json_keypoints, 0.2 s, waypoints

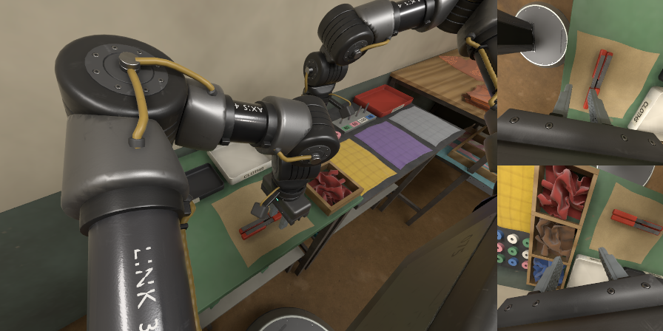R 488 -270 193, 1 0 -100, -44 90 0, 65. L 361 -69 123, 0 -1 -100, 100 -9 0, 29. Base. Camera 198 175 615, 52 -43 -74, -60 -80 5
{"right": {"points": [487.3, -270.2, 313.2, 506.5, -308.7, 193.4, 469.4, -232.3, 193.1]}, "left": {"points": [360.8, -67.8, 242.9, 385.2, -70.8, 122.9, 336.3, -66.5, 122.9]}, "base": [0.0, 0.0, 0.000]}

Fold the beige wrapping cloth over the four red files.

{"right": {"points": [463.7, -259.3, 297.0, 487.2, -292.8, 177.1, 440.4, -226.3, 177.0]}, "left": {"points": [360.2, -54.9, 235.3, 384.8, -57.7, 115.4, 335.9, -53.3, 115.3]}, "base": [0.1, 0.0, 0.000]}
